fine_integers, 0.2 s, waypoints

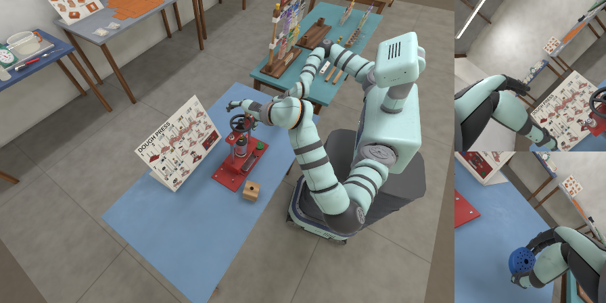R 505 -119 139, 1 -1 -100, 98 -21 1, 43, tips 13 10 104, 18 66 105, 3 66 105. L 547 314 500, 40 -9 -91, -89 19 -41, 81, tips 13 10 103, 18 -89 104, 3 -89 105. Base. Camera 383 758 1019, 25 -49 -83, -92 -39 -5
50521,-11923,13932,24370,19689,7,4281,1331,1035,10432,1796,6600,10516,326,6551,10517,54665,31361,49956,-17864,22095,-4735,8060,1289,1041,10324,1809,-8926,10409,345,-8918,10523,0,0,0

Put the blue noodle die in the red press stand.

49817,-11248,14231,24409,19716,-74,2803,1431,3145,10034,1709,5261,10305,392,5651,10309,54660,31342,49963,-17861,22097,-4732,8053,1314,1015,10339,1800,-8943,10465,350,-8936,10520,2,0,0
